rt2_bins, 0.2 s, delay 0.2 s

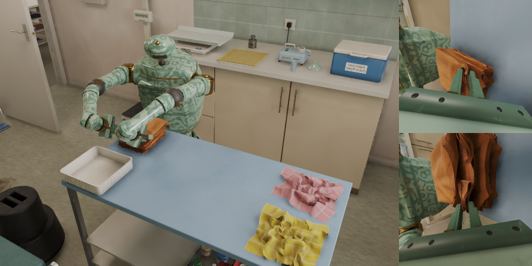R 529 -52 89, -75 19 -63, 66 11 -75, 16. L 539 98 90, -77 -7 -63, 63 -20 -75, 16. Base. Camera 1757 927 1001, -78 -34 -52, -39 92 -2

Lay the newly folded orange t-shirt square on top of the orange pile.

0 134 128 130 127 116 126 219 134 128 129 127 116 130 218 128 128 128
